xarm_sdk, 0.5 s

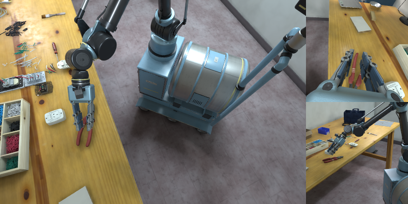R 350 720 103, -29 70 -66, 92 39 0, 28. Camera 54 829 762, 11 -42 -90, -93 -37 6
arm.set_servo_cartesian([350.4, 719.9, 102.5, -179.9, -49.0, 112.6])
arm.set_gripper_position(200)

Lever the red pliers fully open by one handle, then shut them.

arm.set_servo_cartesian([361.6, 672.9, 157.2, -179.9, -49.1, 112.6])
arm.set_gripper_position(763)
